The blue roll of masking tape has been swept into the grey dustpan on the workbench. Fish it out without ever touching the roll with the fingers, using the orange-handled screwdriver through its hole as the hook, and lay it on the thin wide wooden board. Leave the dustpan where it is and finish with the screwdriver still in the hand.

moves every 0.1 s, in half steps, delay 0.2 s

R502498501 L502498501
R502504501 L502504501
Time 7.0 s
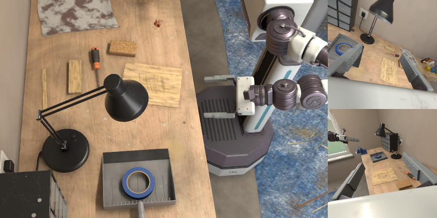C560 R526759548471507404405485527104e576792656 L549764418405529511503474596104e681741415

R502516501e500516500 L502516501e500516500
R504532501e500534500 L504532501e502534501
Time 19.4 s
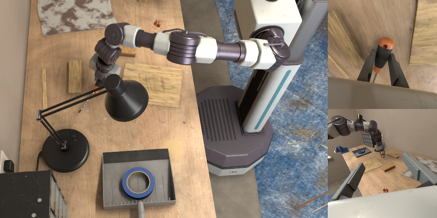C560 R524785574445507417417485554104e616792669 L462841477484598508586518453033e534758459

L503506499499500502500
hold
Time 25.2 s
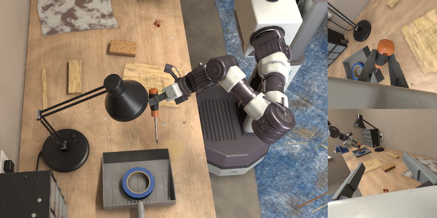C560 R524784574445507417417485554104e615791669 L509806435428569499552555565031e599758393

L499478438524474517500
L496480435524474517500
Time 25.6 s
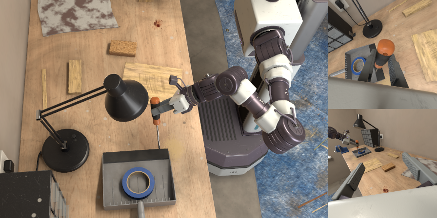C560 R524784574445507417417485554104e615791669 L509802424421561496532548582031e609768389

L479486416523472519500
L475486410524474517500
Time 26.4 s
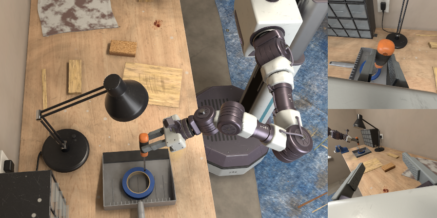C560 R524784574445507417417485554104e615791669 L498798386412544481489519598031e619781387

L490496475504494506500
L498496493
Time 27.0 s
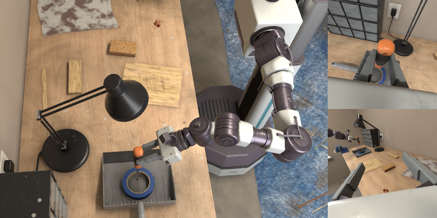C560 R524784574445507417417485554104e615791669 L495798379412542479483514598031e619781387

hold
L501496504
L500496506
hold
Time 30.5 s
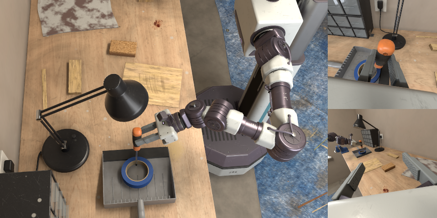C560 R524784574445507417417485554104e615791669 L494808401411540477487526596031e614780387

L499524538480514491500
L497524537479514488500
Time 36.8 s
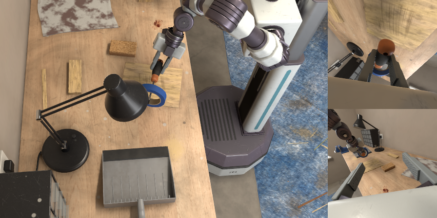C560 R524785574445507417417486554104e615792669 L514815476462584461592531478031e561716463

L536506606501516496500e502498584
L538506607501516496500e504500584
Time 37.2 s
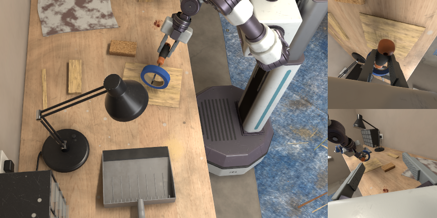C560 R524785574445507417417485554104e615791669 L521816497461585465591529469031e561714479

L533510592501514496500e512510574
L527506573501512498500e508510560
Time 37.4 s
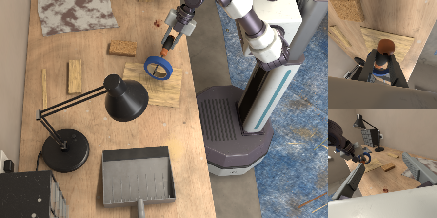C560 R524785574445507417417485554104e615791669 L525817508461586468589528465031e562715487

L522504552501508498500e498514542
L513502528e493512521
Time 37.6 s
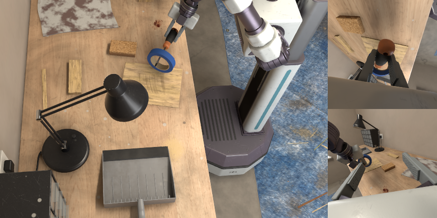C560 R524785574445507417417485554104e615791669 L528818518460587470588526461031e563715494

hold
hold
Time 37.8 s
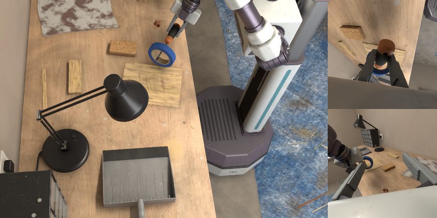C560 R524784574445507417417485554104e615791669 L530819524460587471587526458031e563716499

hold
hold
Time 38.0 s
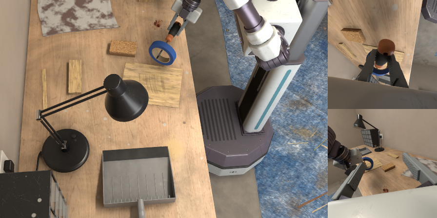C560 R524785574445507417417485554104e615791669 L531819525460587471587526458031e563717499

hold
hold
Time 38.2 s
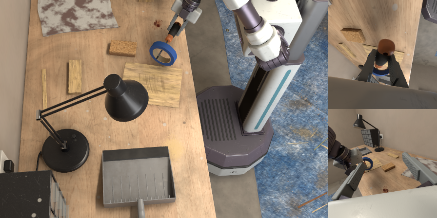C560 R524785574445507417417485554104e615791669 L531819525460587472587526458031e563717499

L502498494
hold
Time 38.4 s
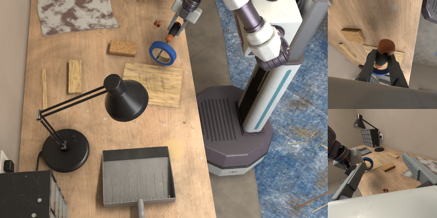C560 R524785574445507417417485554104e615791669 L531819525460587472587526458031e563717499

hold
hold
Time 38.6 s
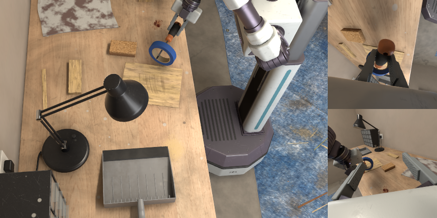C560 R524785574445507417417485554104e615791669 L531819525460587472587526458031e563717499

L503498499497500501500
hold
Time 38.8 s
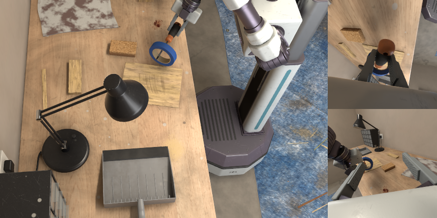C560 R524785574445507417417485554104e615791669 L531819525460587472587526458031e563717499

hold
hold
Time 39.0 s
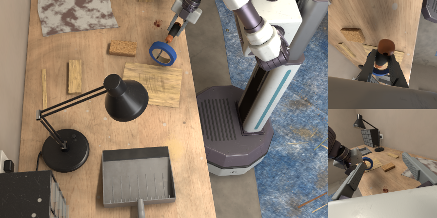C560 R524785574445507417417485554104e615791669 L531819525460587471587526458031e563717499

L501496492507500498500
L498494489515500495500
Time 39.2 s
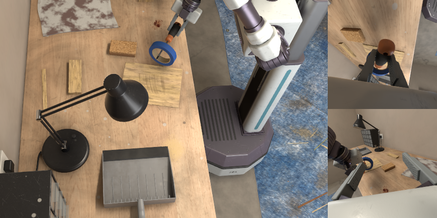C560 R524785574445507417417485554104e615791669 L531819525460587471587526457031e563717499

L495494483522500491500
L495494479523500489500
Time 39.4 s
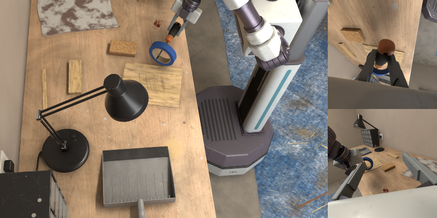C560 R524785574445507417417485554104e615791669 L531819524461588473587526458031e561717494

L494496476520502490500
L492500476515502493500
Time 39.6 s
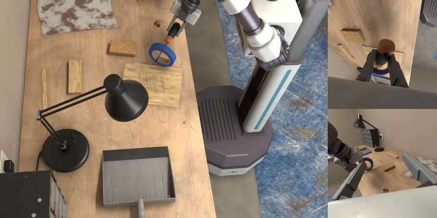C560 R524785574445507417417485554104e615791669 L530819523463591479588526460031e560717490

L491506471508500496500
L489510466504500499500
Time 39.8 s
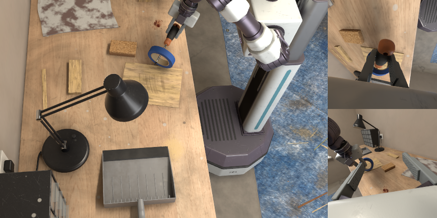C560 R524785574445507417417485554104e615791669 L529819521467593486589526461031e558717481

L486514463502500501500
L484518460
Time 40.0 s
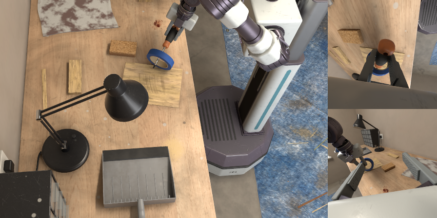C560 R524785574445507417417485554104e615791669 L528819519469594490589525462031e557718475

L483524458503500499500
L485526459508500496500
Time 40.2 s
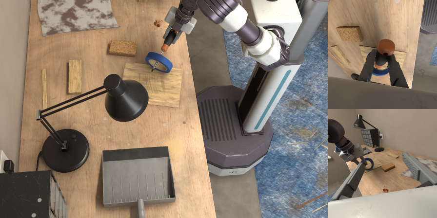C560 R524785574445507417417485554104e615791669 L526821515468594491589526462031e556720471

L489522466513498494500
L492516474517498493500
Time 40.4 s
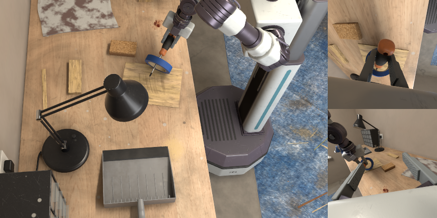C560 R524785574445507417417485554104e615791669 L524824510469595492589526462031e553723464

L495508483517500493500
L498504489515500493500
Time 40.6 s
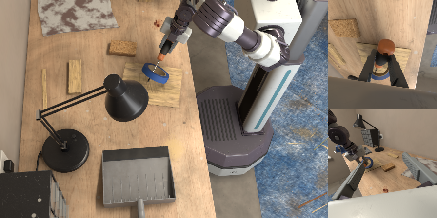C560 R524785574445507417417485554104e615791669 L523826507472596496590525464031e552726457

L499502491515500495500
L499502491515500495500
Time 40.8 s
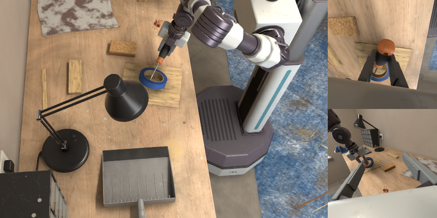C560 R524785574445507417417485554104e615791669 L522827506473596501590525465031e552727454

L501506496513500494500
L504510501511500493500
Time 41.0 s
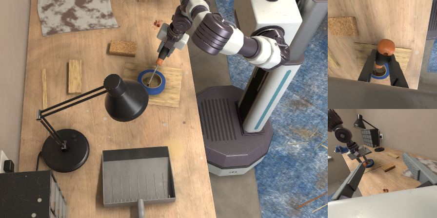C560 R524784574445507417417485554104e615791669 L522827505476597506591525467031e552729449

L510508514e496506501
L513500524e496496518
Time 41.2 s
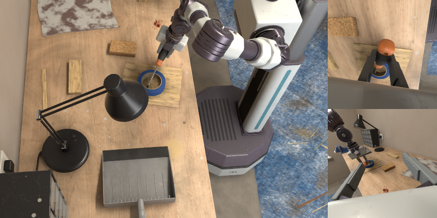C560 R524785574445507417417485554104e615791669 L522828505478597510591524468031e552732445

L517490529e497488526
L517480529e499484525
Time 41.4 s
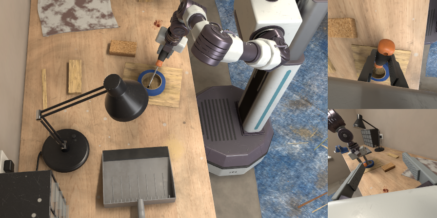C560 R524785574445507417417485554104e615792669 L522829506480597513592524468031e552733444

L516462527e510472527
L516448527497500503500e520460533
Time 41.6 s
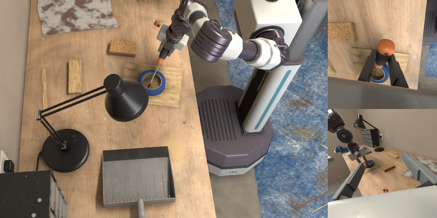C560 R524785574445507417417485554104e615792669 L523829509480597513592524468031e552732446

L516450527487500508500
L515460524477500511500
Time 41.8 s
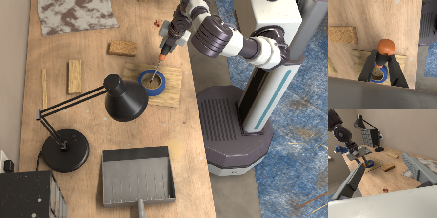C560 R524785574445507417417485554104e615791669 L525826512479597513592524468031e552729449

L512470521470500513500
L509478516469500514500
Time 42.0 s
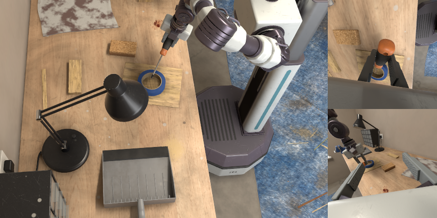C560 R524785574445507417417485554104e615792669 L526821515477597510591525468031e555724454

L506484508476500513500
L505488504484500509500
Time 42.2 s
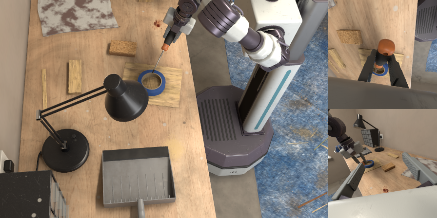C560 R524784574445507417417485554104e615792669 L527817517473596500590525465031e557720463

L503492499
L503496497495500502500
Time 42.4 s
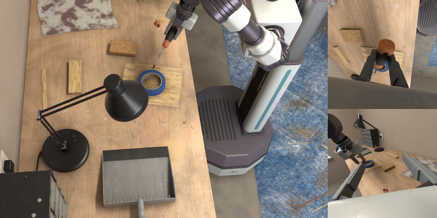C560 R524785574445507417417486554104e615792669 L528816519469595491589526463031e559717472

hold
hold
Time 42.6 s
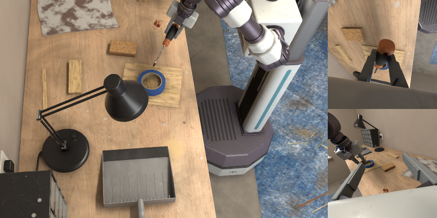C560 R524785574445507417417485554104e615791669 L528815519467594488589526462031e560716476

hold
hold
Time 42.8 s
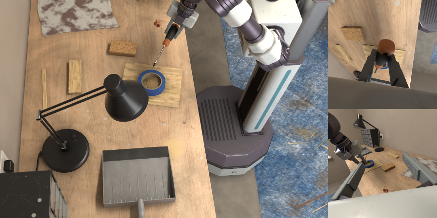C560 R524785574445507417417485554104e615791669 L528815519467594487589526462031e560716476

hold
hold
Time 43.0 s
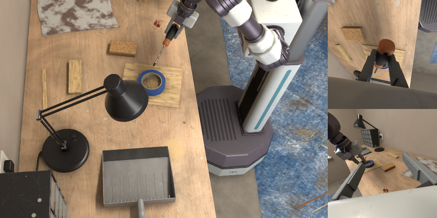C560 R524785574445507417417485554104e615791669 L528815519467594487589526462031e560716476

hold
hold
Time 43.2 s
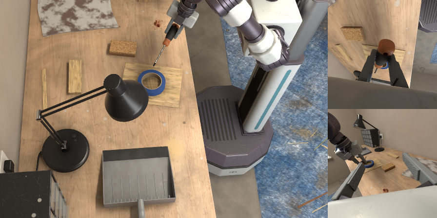C560 R524785574445507417417485554104e615791669 L528815519467594487589526462031e560716476

hold
hold
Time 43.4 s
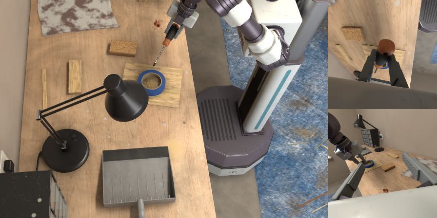C560 R524785574445507417417485554104e615791669 L528815519467594487589526462031e560716476

hold
hold
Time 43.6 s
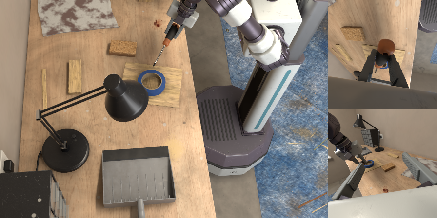C560 R524785574445507417417485554104e615791669 L528815519467594487589526462031e560716476

done
